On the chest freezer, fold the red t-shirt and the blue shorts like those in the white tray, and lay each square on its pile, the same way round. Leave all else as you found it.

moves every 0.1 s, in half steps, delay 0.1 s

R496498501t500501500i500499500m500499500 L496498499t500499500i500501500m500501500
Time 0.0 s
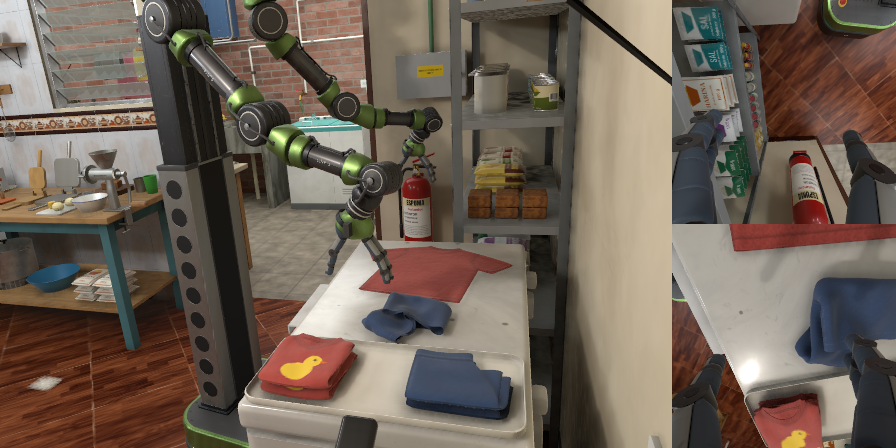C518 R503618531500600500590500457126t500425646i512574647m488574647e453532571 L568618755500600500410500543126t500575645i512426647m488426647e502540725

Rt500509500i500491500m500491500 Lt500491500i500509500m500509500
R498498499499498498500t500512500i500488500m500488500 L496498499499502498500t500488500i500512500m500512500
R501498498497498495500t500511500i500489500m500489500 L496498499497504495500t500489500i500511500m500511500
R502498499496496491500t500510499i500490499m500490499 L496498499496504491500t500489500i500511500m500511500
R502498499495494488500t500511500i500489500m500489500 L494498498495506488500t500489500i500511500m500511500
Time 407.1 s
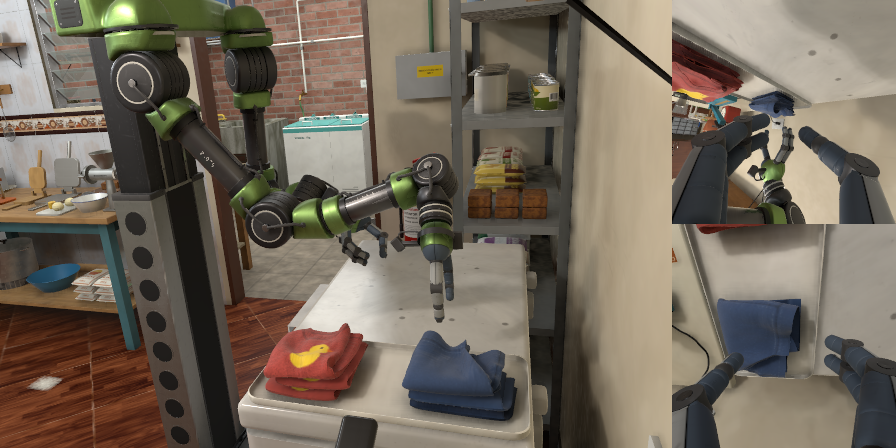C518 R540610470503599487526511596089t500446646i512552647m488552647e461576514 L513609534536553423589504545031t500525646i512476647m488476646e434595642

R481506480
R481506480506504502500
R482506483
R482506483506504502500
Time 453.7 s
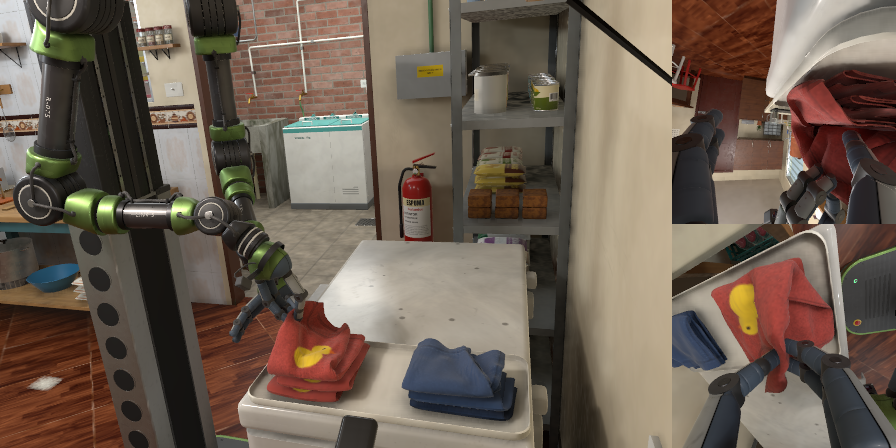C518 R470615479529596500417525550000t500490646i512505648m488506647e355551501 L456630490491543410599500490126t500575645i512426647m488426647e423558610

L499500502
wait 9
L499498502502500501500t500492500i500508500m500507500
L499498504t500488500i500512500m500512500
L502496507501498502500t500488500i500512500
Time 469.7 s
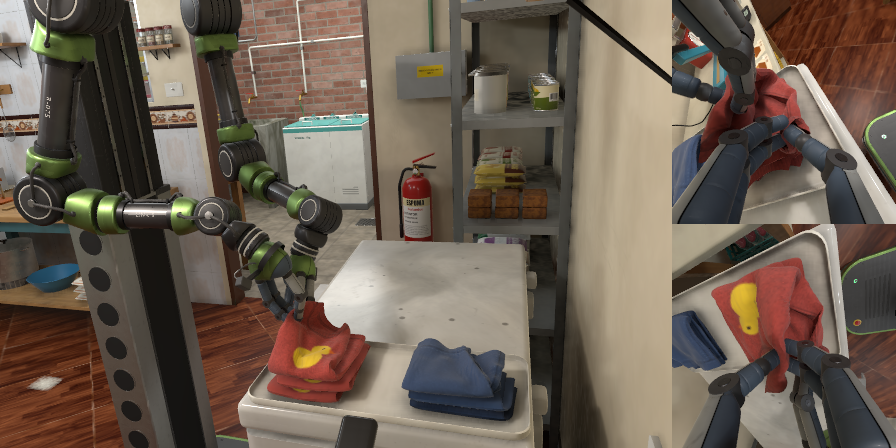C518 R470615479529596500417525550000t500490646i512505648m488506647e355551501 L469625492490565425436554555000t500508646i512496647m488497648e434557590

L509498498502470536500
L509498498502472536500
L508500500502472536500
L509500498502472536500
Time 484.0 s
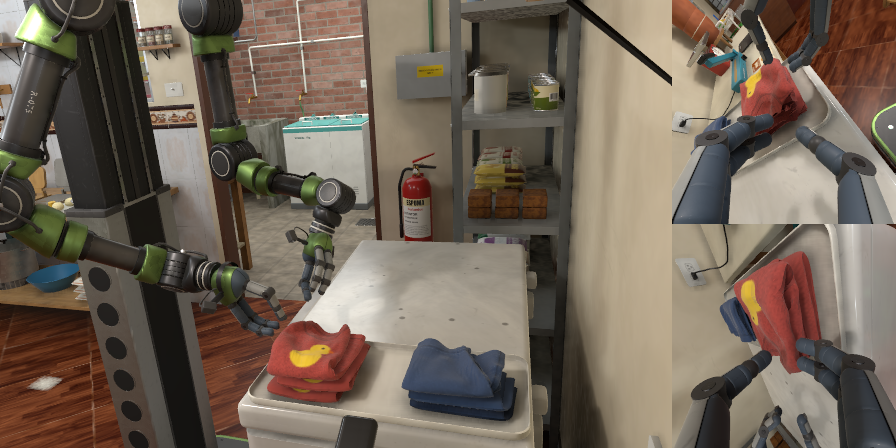C518 R459621486573564477445575536026t500478645i512521646m488521647e348545473 L478619514489556418442564551025t500522645i512480647m488480646e426558600

R473472509
R475470508
R481470507
R484474506
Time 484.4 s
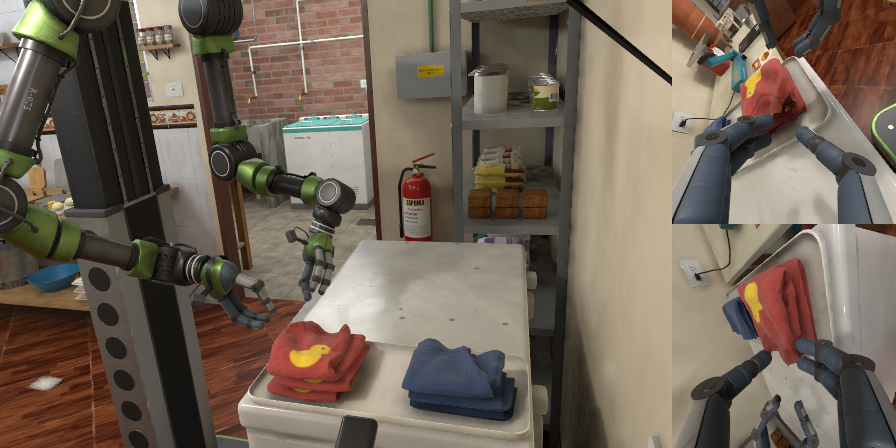C518 R454617487573564477445575536026t500478645i512521646m488521647e351542461 L478619514489556418442564551025t500522645i512480647m488480646e426558600

R488480505
R493484504
hold
hold
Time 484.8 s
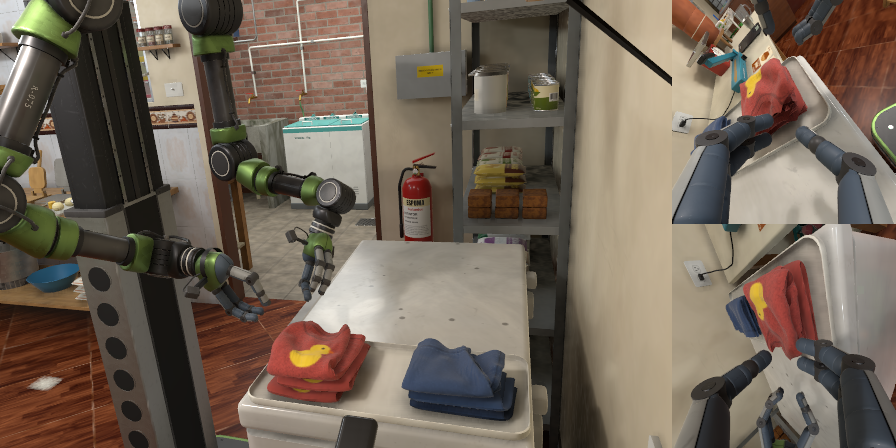C518 R452613488573564477445575536026t500478645i512521646m488521647e354541455 L478619514489556418442564551025t500522645i512480647m488480646e426558600

hold
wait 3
R499498504
hold
hold
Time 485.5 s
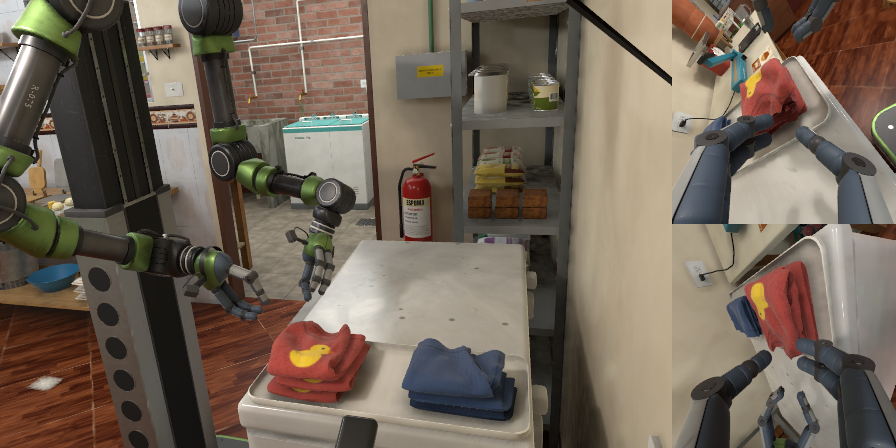C518 R452613488573564477445575536026t500478645i512521646m488521647e354541454 L478619514489556418442564551025t500522645i512480647m488480646e426558600

hold
R502498501499500502500
R504498501501500504500
R511498499502502509500
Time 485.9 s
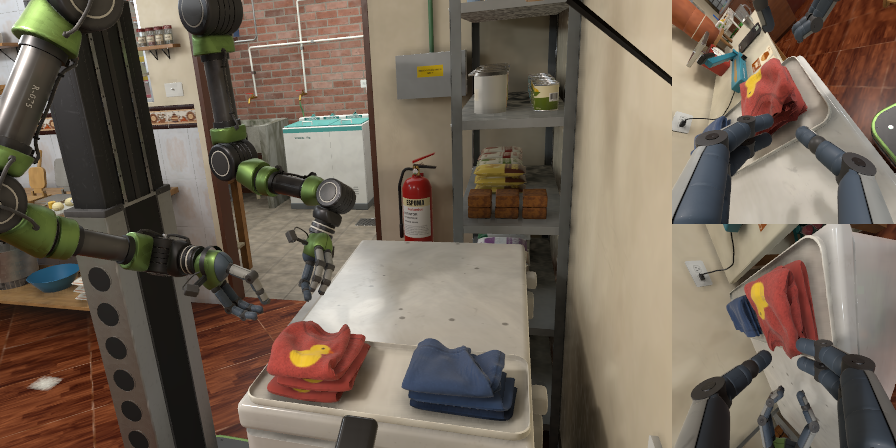C518 R452613488573564477445575536026t500478645i512521646m488521647e354541454 L478619514489556418442564551025t500522645i512480647m488480646e426558600

R517498499503502513500
R526498497505500518500
R532498497506500522500
R535498495508500525500
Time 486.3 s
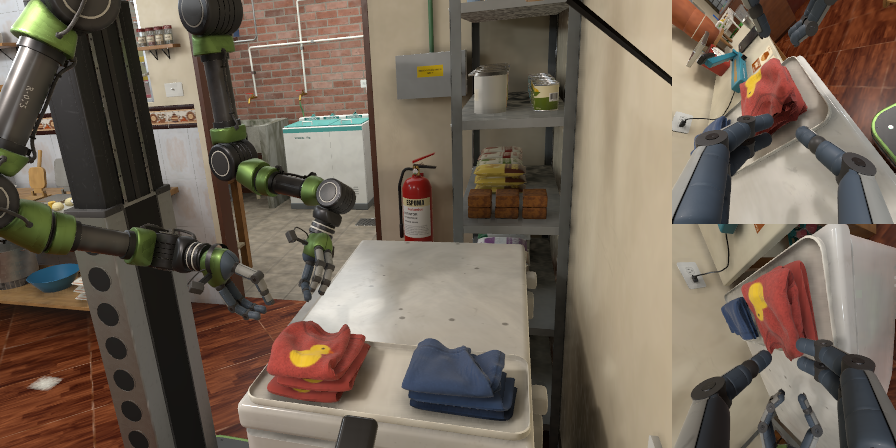C518 R454613487568569478440571537026t500478645i512521646m488521647e348541462 L478619514489556418442564551025t500522645i512480647m488480646e426558600

R537496496509500525500
R538496496509500527500
R539498494509498527500
R540498497509498527500
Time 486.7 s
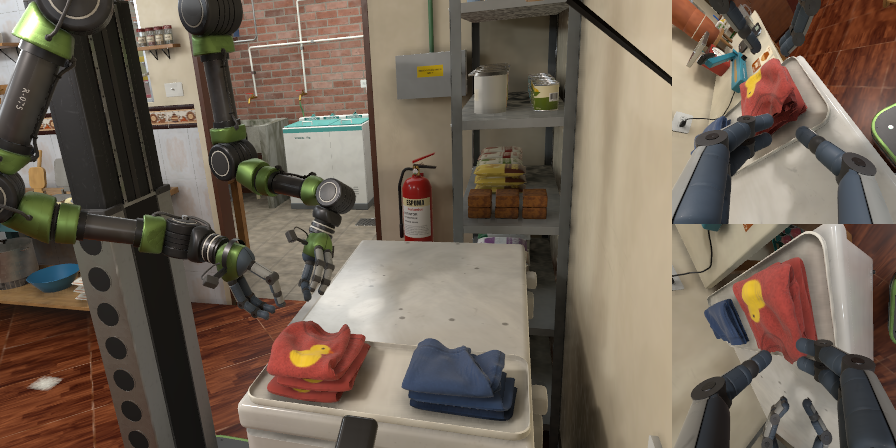C518 R460613486557580481431560541026t500478645i512521646m488521647e342543478 L478619514489556418443564551025t500522645i512480647m488480646e426558600

R540498497509498525500
R542502497509500525500
R544508498509500527500
R544518500509500527500
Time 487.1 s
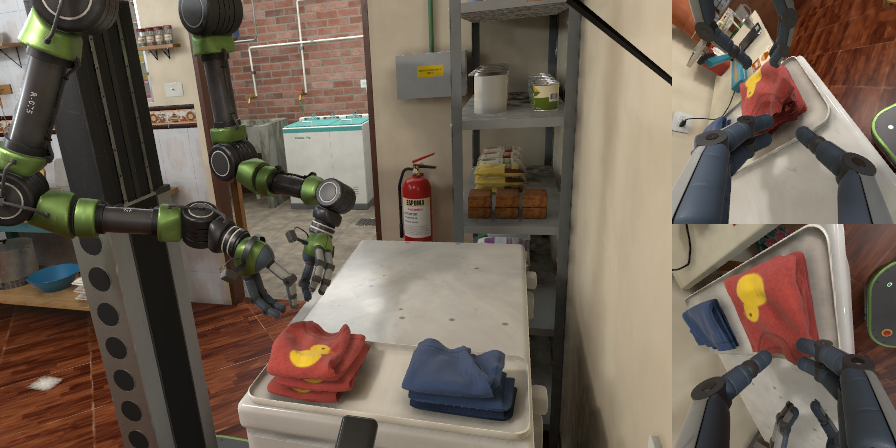C518 R466613486545588486423546543026t500478645i512521646m488521647e346547488 L478619514489556418442564551025t500522645i512480647m488480646e426558600

R539524501509500527500
R529530500508498525500
R518534501507498521500
R508538500504500514500
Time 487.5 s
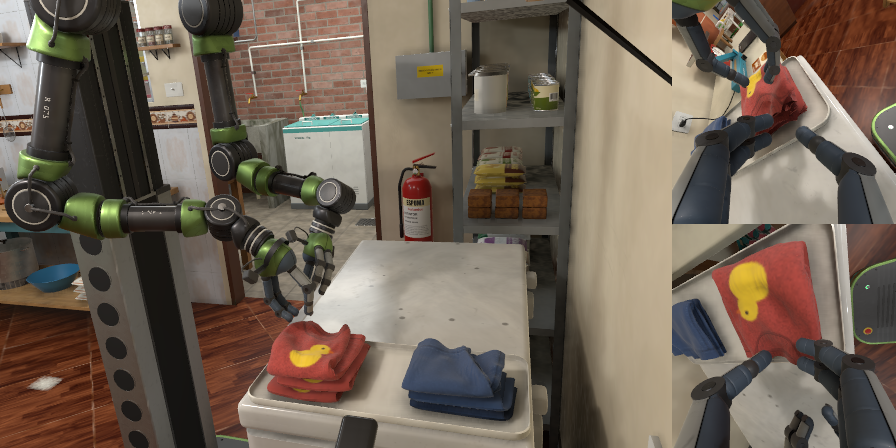C518 R473617486531595490417532545026t500478645i512521646m488521647e356552493 L478619514489556418442564551025t500522645i512480647m488480646e426558600

R502542501502500509500
R498542499501500504500
R498538501501500504500
R498528501
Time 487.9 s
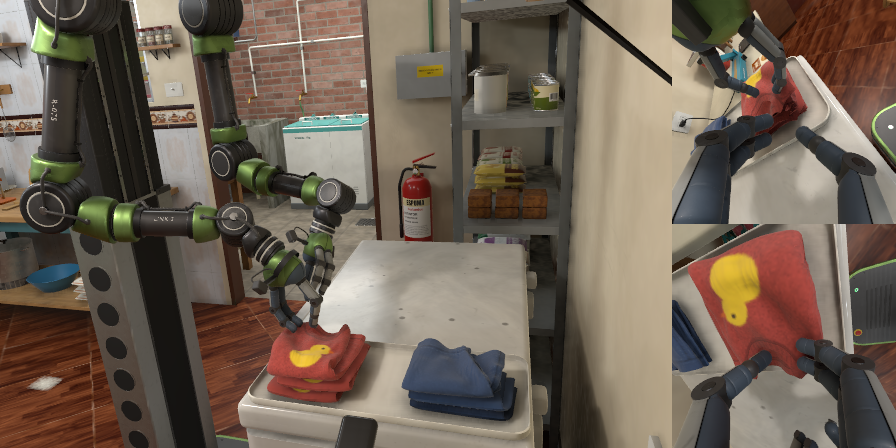C518 R474624485525597492415525545026t500478645i512521646m488521647e361554494 L478619514489556418442564551025t500522645i512480647m488480646e426558600

R498520501
hold
hold
R498498499
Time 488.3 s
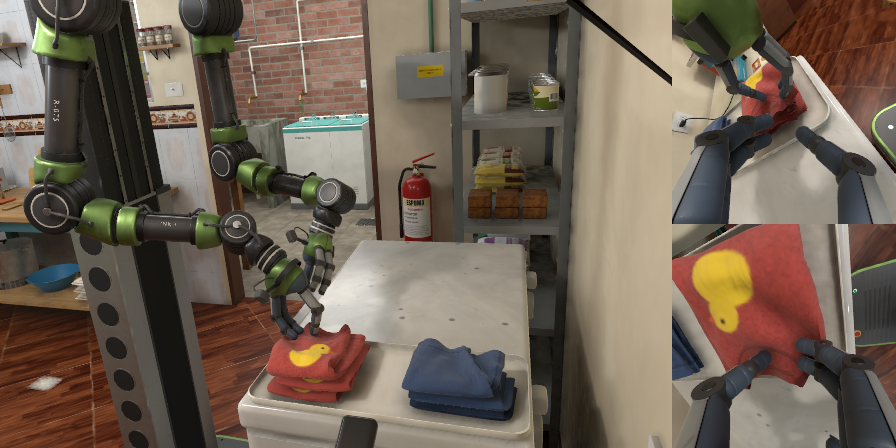C518 R474628486523597493414524546026t500478645i512521646m488521646e363554495 L478619514489556418442564551025t500522645i512480647m488480646e426558600

R498492499i500500501
R498484499
R498476501
R498470499
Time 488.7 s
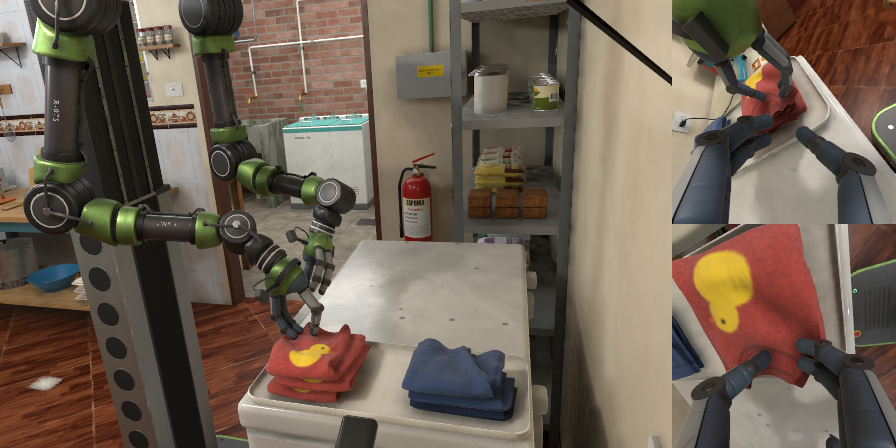C518 R474627485523597493414524546026t500478645i512521647m488521647e362554495 L478619514489556418442564551025t500522645i512480647m488480646e426558600

R498466499
R497468495
R496472491
R493478479
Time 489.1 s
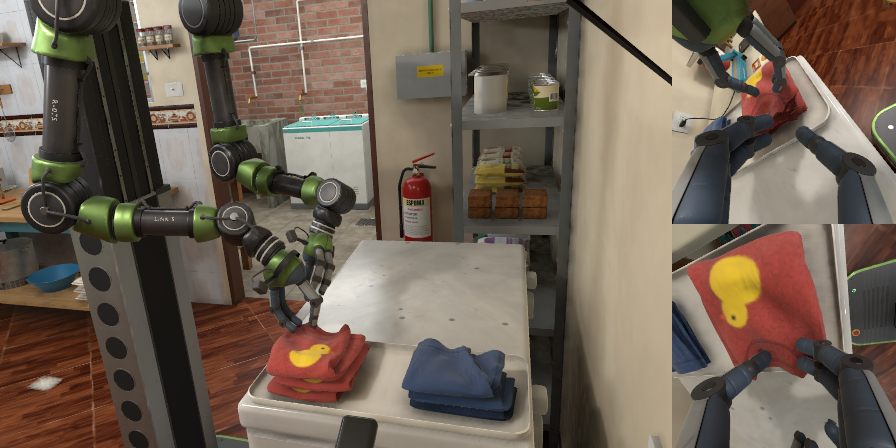C518 R474622485523597493414524546026t500478645i512521647m488521647e361554495 L478619514489556418442564551025t500522645i512480647m488480646e426558600

R490482470
R487486463
R487488459
R485494458
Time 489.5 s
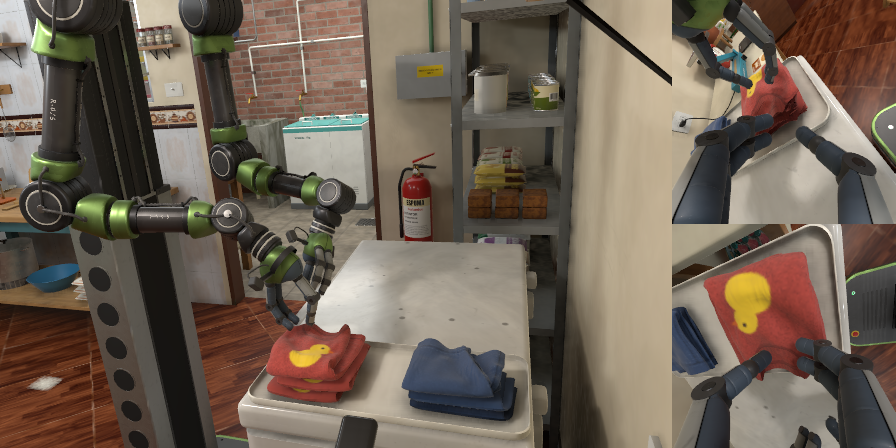C518 R472619481523597493414524546026t500478645i512521647m488521647e360553497 L478619514489556418442564551025t500522645i512480647m488480646e426558600

R485500456
R487506457
R487510459
R489514466
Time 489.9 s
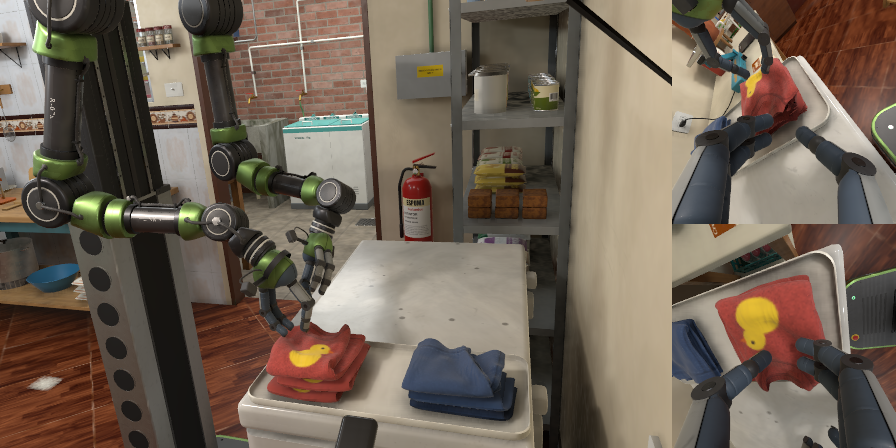C518 R470619474523597493414524546026t500478645i512521647m488521647e359553502 L478619514489556418442564551025t500522645i512480647m488480646e426558600

R490518476
R494524486
R496528493
R497530495
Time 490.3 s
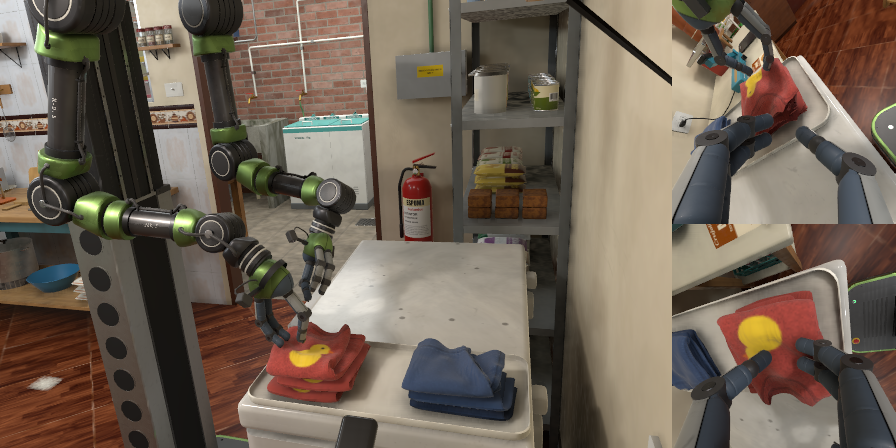C518 R469622469523597493414524546026t500478645i512521647m488521647e360553505 L478619514489556418442564551025t500522645i512480647m488480646e426558600

R498530499
R498524499
R498516501
R498508501
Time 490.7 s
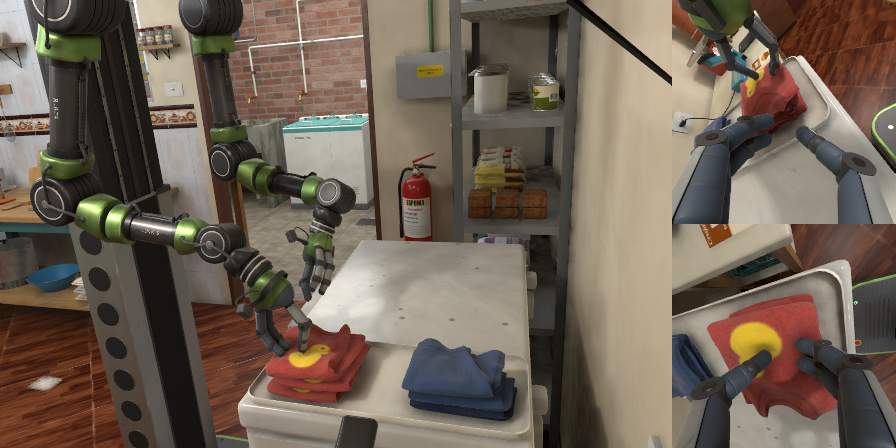C518 R469626469523597492414524546026t500478645i512521647m488521647e361553505 L478619514489556418442564551025t500522645i512480647m488480646e426558600

Ri500500499
R499496502
R499490502
R500478500
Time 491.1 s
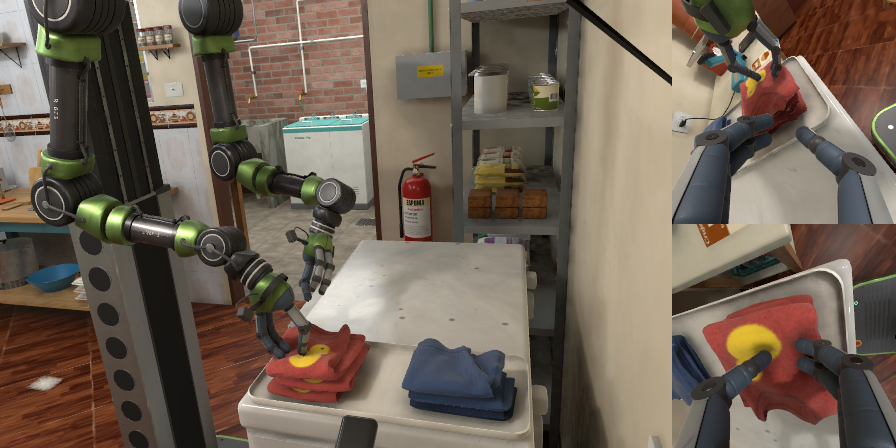C518 R469627469523597493414524546026t500478645i512520646m488521646e361553505 L478619514489556418442564551025t500522645i512480647m488480646e426558600

R498466499
R498458501
R498452501
R497452503499500498500
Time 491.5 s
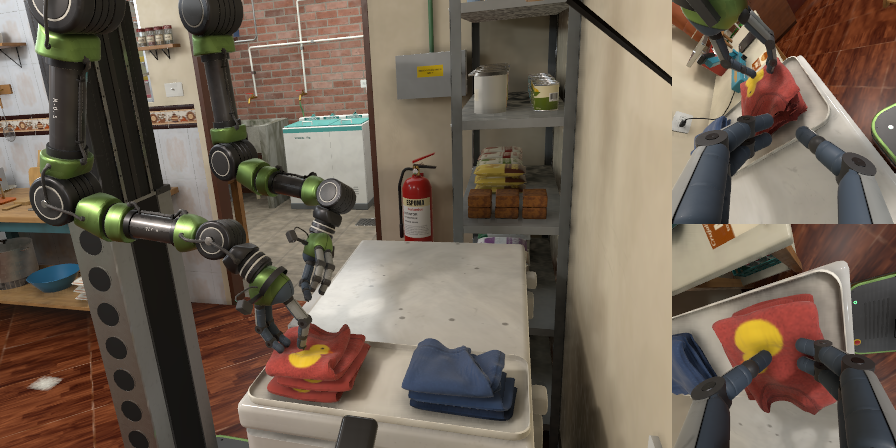C518 R469623469523597493414524546026t500478645i512521646m488521647e360553505 L478619514489556418442564551025t500522645i512480647m488480646e426558600

R497452503499500496500
R494452507498500493500
R493452510498500491500
R490454514496500491500
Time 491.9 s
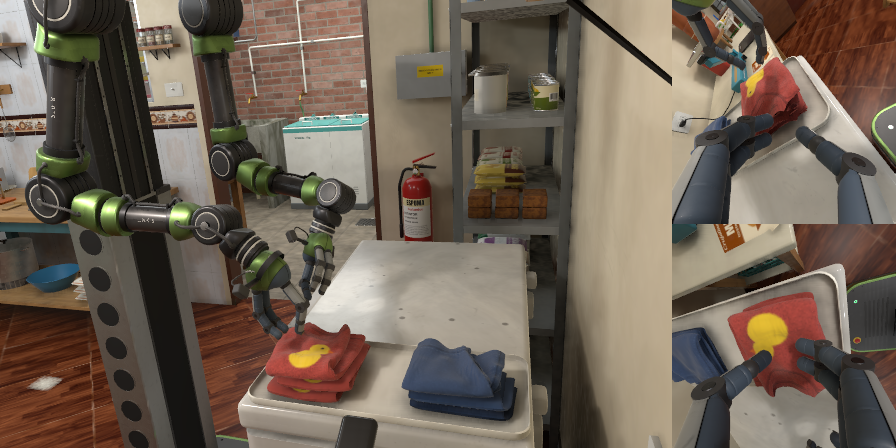C518 R469615469525596492415526546026t500478645i512521646m488521647e358552505 L478619514489556418442564551025t500522645i512480647m488480646e426558600

R489454516496500491500
R489456518496500491500
R489458518
R491466516500500494500
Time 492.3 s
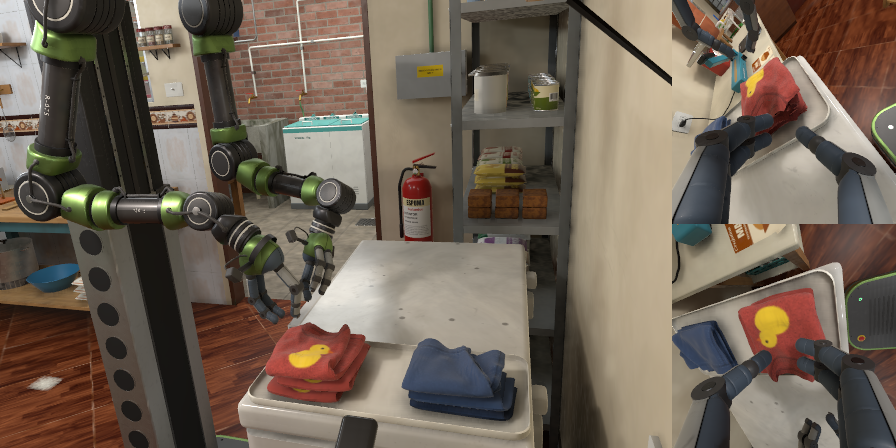C518 R467608471530595490416531545026t500478645i512521646m488521647e353550505 L478619514489556418442564551025t500522645i512480647m488480646e426558600

R492476512499500496500
hold
hold
hold
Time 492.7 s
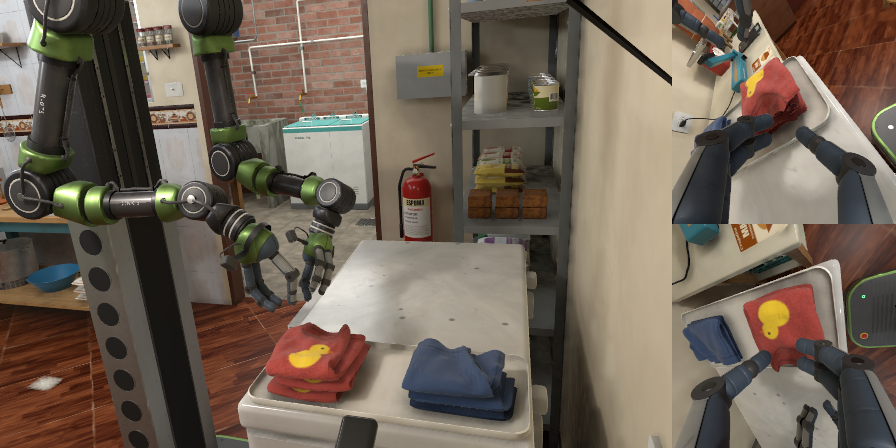C518 R466604473533594490417534545026t500478645i512521646m488521647e349548504 L478619514489556418442564551025t500522645i512480647m488480646e426558600

hold
R498498501t500491500i500509500m500509500 L499498502500498500500t500509500i500491500m500491500
R498498501499500498500t500483500i500518500m500517500 L499496504t500517500i500483500m500483500
R495494503499500496500t500475500i500525500m500524500 L498494506500496500500t500524500i500475500m500476500
R493494504498500493500t500473500i500528500m500527500 L500490508501496498500t500527500i500472500m500473500
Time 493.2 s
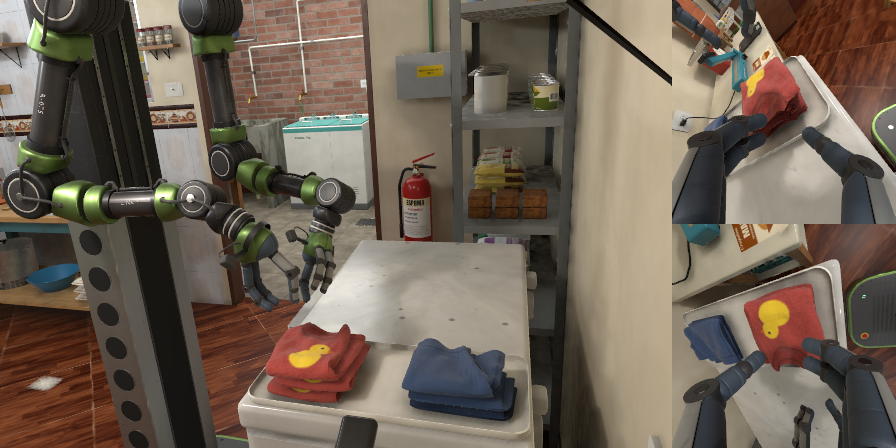C518 R466603473533594489417534545047t500467646i512531646m488531647e349548504 L478619514489556418442564551045t500532646i512470647m488470647e426558600

R489490503498500491500t500473500i500527500m500528500 L501486513501492498500t500528500i500471500m500471500
R486488504497500489500t500481500i500519500 L502480515501490496500
R484486504496500486500 L501478519501488496500
R482484505494500486500 L502476521501488496500i500496499
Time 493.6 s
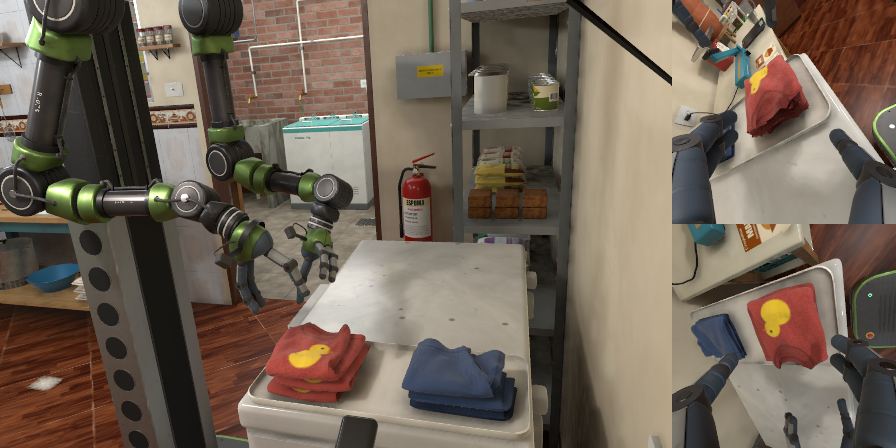C518 R465602474538592488419539544105t500438646i512560647m488561647e346547504 L478617516494557418441564549105t500562646i512440647m488439647e424558602

R482482505494500484500 L502474521501486496500
R482482505494500484500 L504474522501486496500
R482482505494500484500 L504474522501486496500
R482482505494500484500 L504474522501486496500
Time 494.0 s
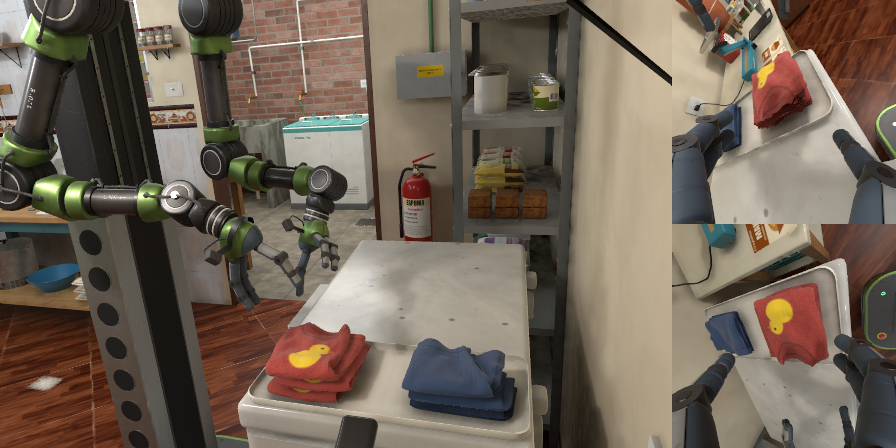C518 R462599474545588485423547543109t500436646i512562647m488563647e340543504 L479613519501557418439565545109t500564646i512437647m488437647e419558605

R482482505496500484500 L502474523501486496500
R481480507497500482500 L502474521501486496500
R481480507496500484500 L504474524501486496500
R483480508494500484500 L504474522501486496500
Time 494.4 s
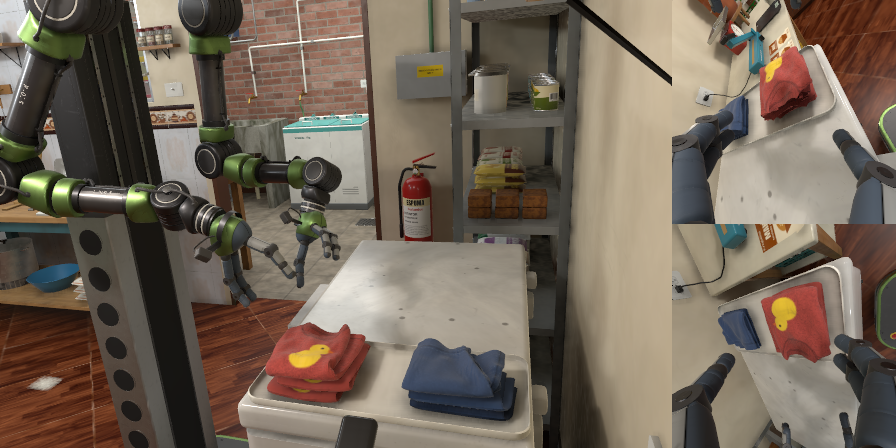C518 R459596475553583483428555542109t500436646i512562647m488563647e335539504 L480609523508558419437566540109t500564646i512437647m488437647e415558608

R483480508494500484500 L504474524501486496500
R483480508494500484500 L504474522499486496500
R483480508494500484500 L504474522499486496500
R483478508495500482500 L502476521501486496500
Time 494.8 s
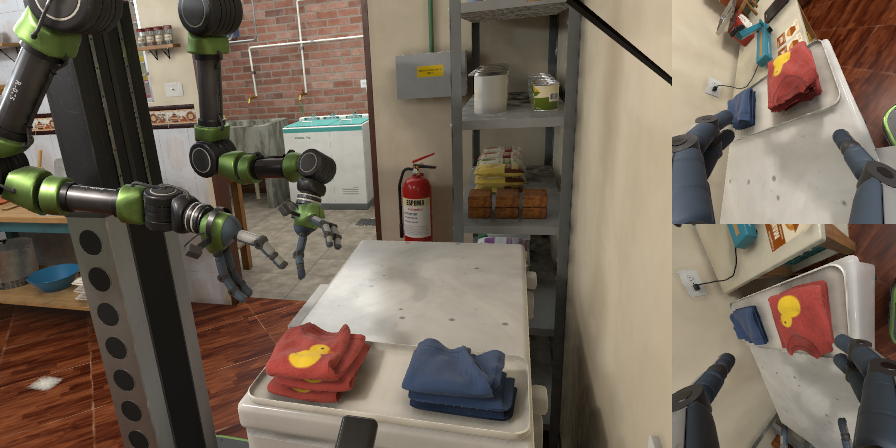C518 R457593476560578480433562540109t500436646i512562647m488563647e330536500 L481605526516558420435567535109t500564646i512437647m488437647e411557610

R483478508495500482500 L504474522501486496500
R483476510495500482500 L504474522501486496500
R483476510494500484500 L504474522501486496500
R485476510494500484500 L504474522501486496500
